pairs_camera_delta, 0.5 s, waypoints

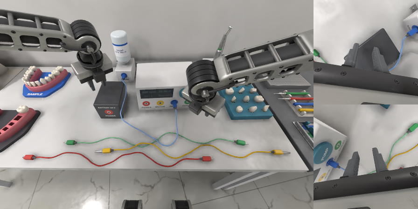R 162 19 471, 31 37 88, 71 52 -47, 32. L -227 -76 513, -23 44 87, 76 -47 44, 33. Base. Head 0 50. Camera 482, 0 -64 -77

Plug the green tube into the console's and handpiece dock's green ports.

R: position x=+87 y=+47 z=-14 rotation rx=+1.5 ry=+22.3 rz=+23.1 grip=+4 | L: position x=-37 y=+100 z=-77 rotation rx=+2.6 ry=-20.1 rz=-19.4 grip=+6 | base forward=+0 left=+0 turn_left=+0.0
